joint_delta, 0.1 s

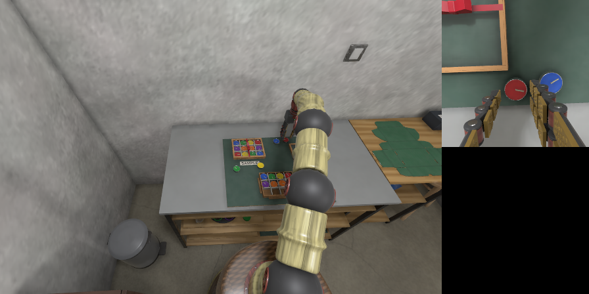R joints 35 64 12 43 0 62 -20, 697 -472 62, 0 0 -100, 27 96 0, 43. Torso joints 236. Base. Camera 53 160 943, 60 -20 -77, -31 -95 0

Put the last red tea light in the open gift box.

R500502500498500498500500 B500500500
